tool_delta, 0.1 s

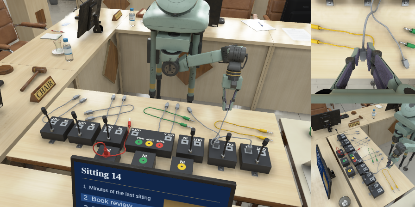R 349 720 954, -5 96 -27, -98 0 19, 17. Base. Camera 827, 1 60 80, 100 -1 0

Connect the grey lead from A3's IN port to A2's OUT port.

R531498501500519500483 B500500500
